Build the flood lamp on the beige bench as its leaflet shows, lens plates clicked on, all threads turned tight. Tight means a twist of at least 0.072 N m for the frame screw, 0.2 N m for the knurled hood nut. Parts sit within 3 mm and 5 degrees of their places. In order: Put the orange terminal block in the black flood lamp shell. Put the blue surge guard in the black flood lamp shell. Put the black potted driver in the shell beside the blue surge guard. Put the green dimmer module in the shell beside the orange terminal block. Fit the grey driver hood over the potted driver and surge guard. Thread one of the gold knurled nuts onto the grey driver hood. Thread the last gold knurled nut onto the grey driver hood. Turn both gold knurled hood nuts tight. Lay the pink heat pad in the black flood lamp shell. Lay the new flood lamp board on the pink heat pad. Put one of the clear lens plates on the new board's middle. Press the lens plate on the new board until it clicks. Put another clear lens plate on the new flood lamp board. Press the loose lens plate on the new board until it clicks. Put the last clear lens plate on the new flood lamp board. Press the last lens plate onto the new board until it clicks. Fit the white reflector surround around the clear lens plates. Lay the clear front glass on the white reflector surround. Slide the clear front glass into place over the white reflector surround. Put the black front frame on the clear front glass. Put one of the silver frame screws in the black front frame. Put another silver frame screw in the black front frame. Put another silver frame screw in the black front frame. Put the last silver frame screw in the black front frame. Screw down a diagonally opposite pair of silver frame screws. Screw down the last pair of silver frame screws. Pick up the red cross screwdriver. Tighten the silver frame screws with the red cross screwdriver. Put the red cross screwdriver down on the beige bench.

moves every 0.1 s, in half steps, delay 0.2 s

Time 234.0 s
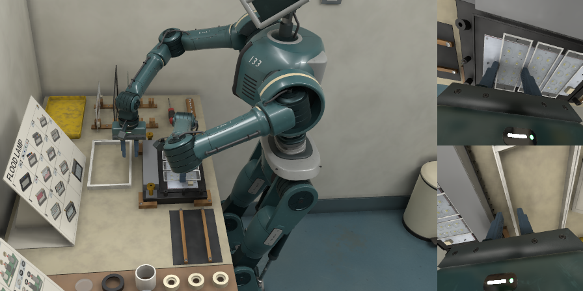C537 R439775590500600500401500488030e470694654 L485778570500600500488500599052e487699499

hold
L500496500
L500492500502500499500
L500490500
L500492500
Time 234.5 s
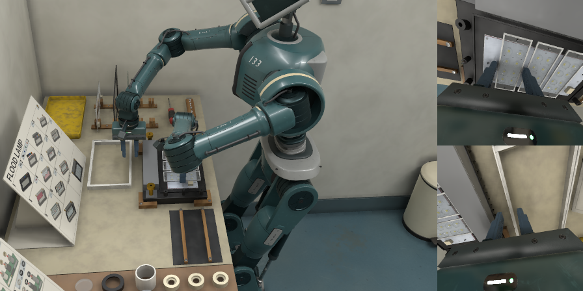C537 R439775590500600500401500488030e470694654 L485777570500600500488500599055e487699498

hold
L500498500
L500498500500500500485
hold
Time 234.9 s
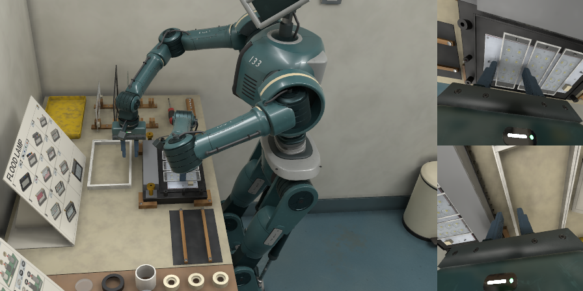C537 R439775590500600500401500488030e470694654 L485776571500600501488499599055e487698498

L500500500
hold
hold
L500504500
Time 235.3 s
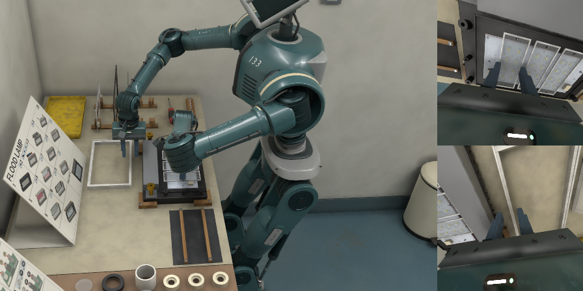C537 R439775590500600500401500488030e470694654 L485776571500600501488499599040e487698498

L500506500
L500510500
L500512500
L500512500
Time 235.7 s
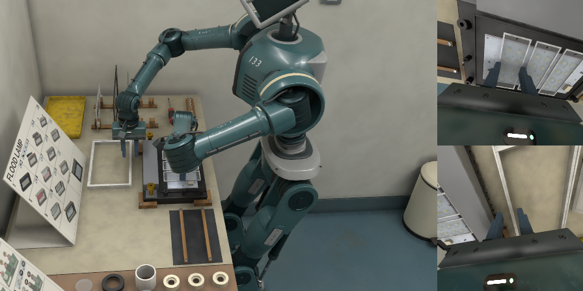C537 R439775590500600500401500488030e470694654 L485777571500600501488499599040e487699498

L500512500
L500516500
L500520500
hold
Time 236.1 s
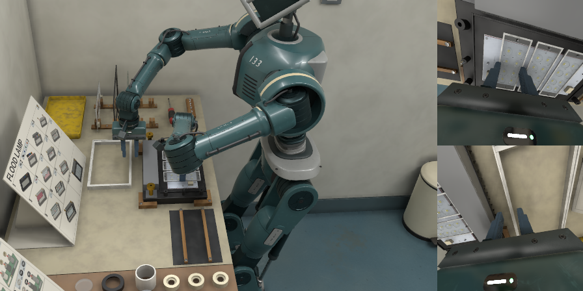C537 R439775590500600500401500488030e470694654 L485778571500600501488499599040e487699498

hold
R497512497 L502502501
R497526497500498500500 L501484498e497486497
R499538498 L499456489e496468484
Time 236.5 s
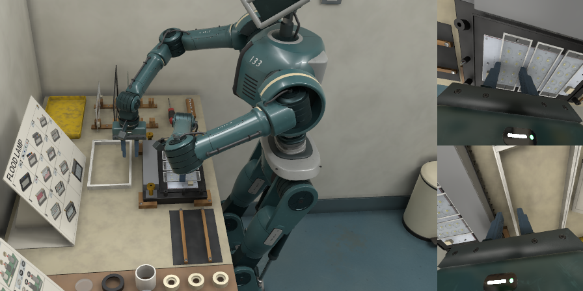C537 R439776590500600500401500488030e470695654 L485778571500600500488500599040e487700498

R501542496 L496438474
R501538498 L493446447
R501528498 L489462423
R498514499 L487470408
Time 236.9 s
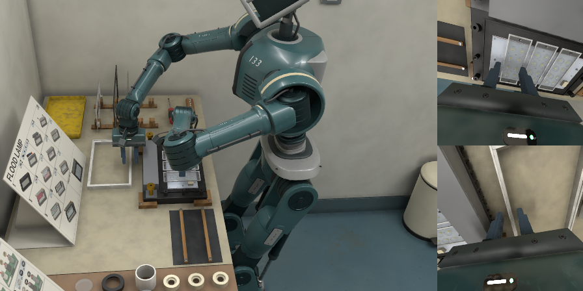C537 R439784589500600500401500487030e471699651 L485768565500600501488499599040e488693492

R500506500 L487474408
L487476414
L489478423e543468437
L491482440
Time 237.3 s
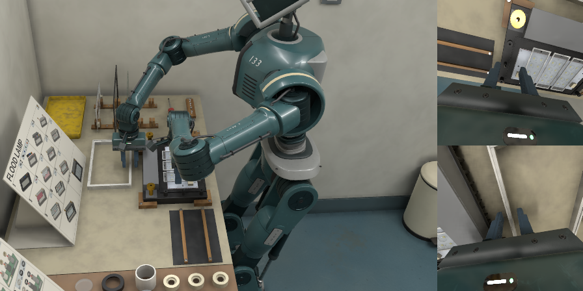C537 R439786589500600500401500487030e471700650 L482763546500600501488499599040e497686475

L493490457
L497494479
L500498492
L500500500
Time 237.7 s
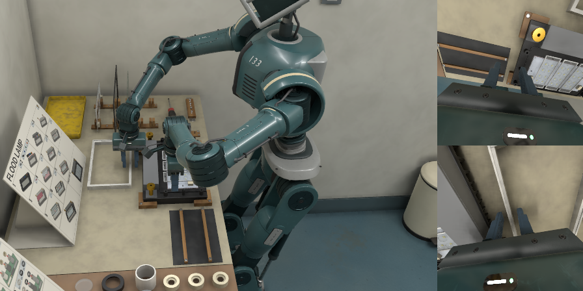C537 R439786589500600500401500487030e471700650 L480760537500600501488499599040e503683467

R498500499502500501470
hold
R500500500500500500500
hold
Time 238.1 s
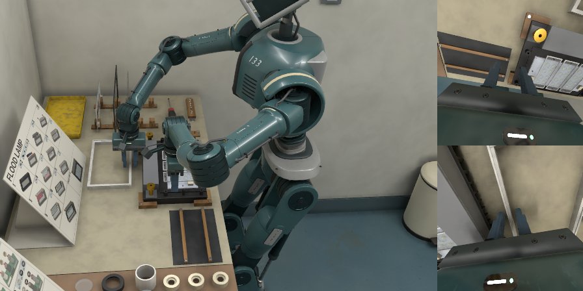C537 R439786589500600501401500487011e471700650 L480760537500600501488499599040e503683467

hold
hold
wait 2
R500482500 L497494481
R500458500 L494488459
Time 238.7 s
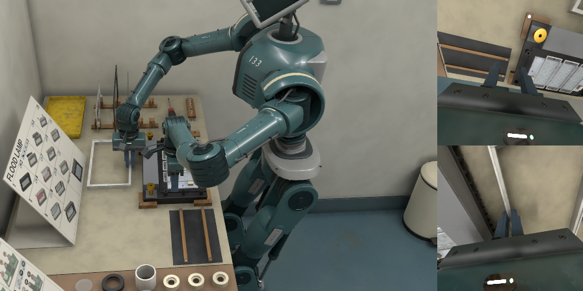C537 R439786589500600500401500487007e471700650 L480760537500600501488499599040e503683467

R498428499 L491480432
R505410497 L487476414
R524408496e493450525 L484472401
R549418494e497454528 L483472397
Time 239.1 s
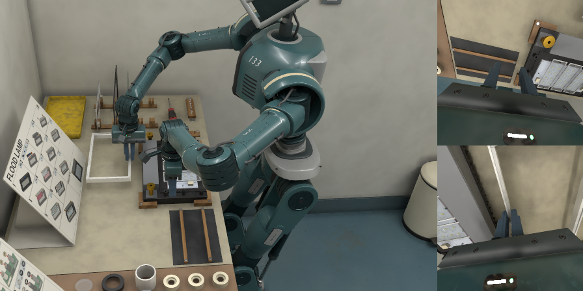C537 R439773589500600500401500487007e470694654 L478756524500600501488499599040e512680459

R575442490500500500500e501468527 L486470395
R594464487 L485470397
R605478486 L484472401
R607478486 L485474405
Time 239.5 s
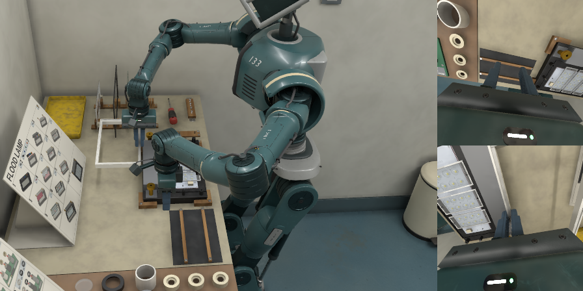C537 R453760587500600500401500487007e470687659 L475750503500600501488499599040e527676451

R605478486500502500500 L490480427
R602478487 L494486451
R607478486e494500484 L494494474
R607480486499500498500e492498473 L497498489498500501500
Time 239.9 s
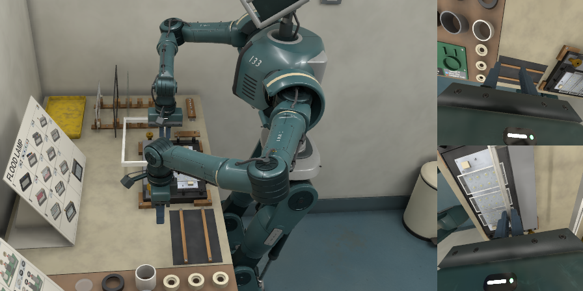C537 R475755585499600500401499488007e470687659 L473746487500600501488499599040e536675448

R603486485
R596498488
R568522491
R536548495
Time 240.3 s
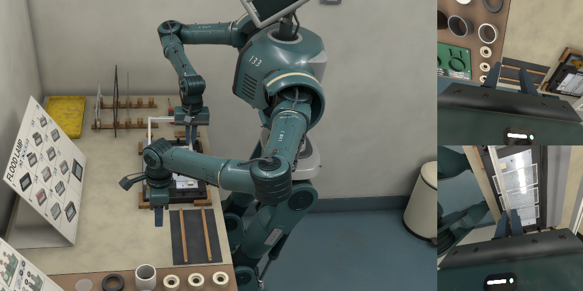C537 R496752583500600500401500488007e468689653 L473746486500600500488500599040e536675448

R511566497
R502572501
R500562500
R499546502
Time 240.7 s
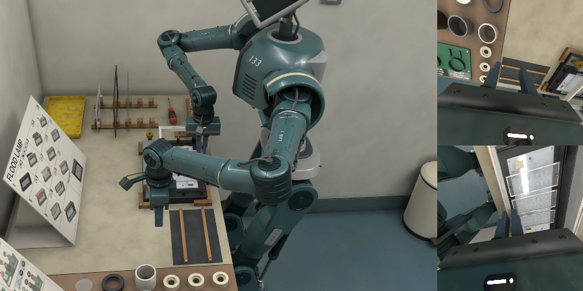C537 R501764582501600500401501488007e470697650 L473746486500600500488500599040e536675448

R500526500
hold
hold
hold
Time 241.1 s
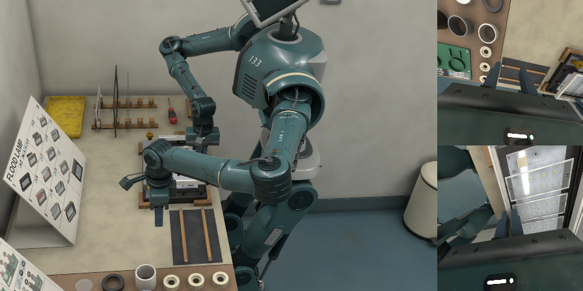C537 R501771582500600499401500488007e471700650 L473746486500600500488500599040e536675448

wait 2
R498508499501500502500
R498518499503500505500
R499522502503500505500
R499520502501498504500
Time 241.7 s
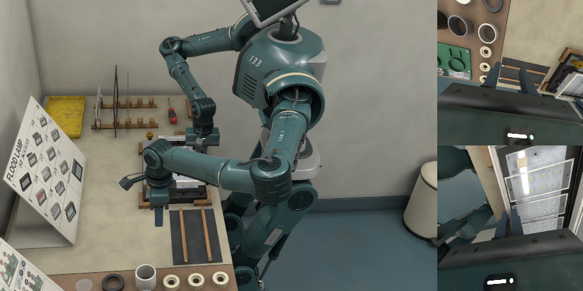C537 R501773582499600500401499488007e471701649 L473746486500600500488500599040e536675448

R499516502
R498512499499500502500
R500512500
R500512500
